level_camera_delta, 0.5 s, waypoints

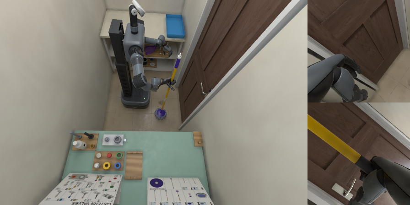R 295 1084 727, 83 3 -56, 56 1 83, 33, tips 17 -10 123, 24 40 66, 6 39 66, -13 36 60. L 250 1223 1286, 1 100 0, -96 1 28, 44, tips 17 -17 123, 26 -77 124, 6 -77 125, -15 -78 121. Base. Camera 2051, 6 90 44, 100 -6 0

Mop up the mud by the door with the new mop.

R500501534500500500503t500500500i500502497m500503496r500502498 L500500500500500500499t500500500i500500500m500500500r500500500 B500500500
